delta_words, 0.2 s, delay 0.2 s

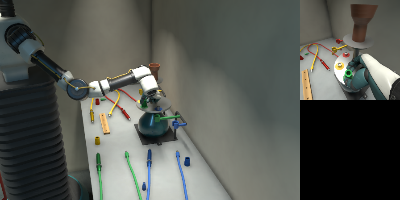R -21 697 1400, -42 84 36, 65 0 76, 26, tips 15 26 124, 24 67 125, 6 67 125, -10 40 66, -21 39 60. Base. Camera 922, 0 44 90, 100 -1 0

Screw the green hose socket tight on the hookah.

R down 1 near 1 cw 15 close 7t500500500i500491500m500496500l500500500 B500500500
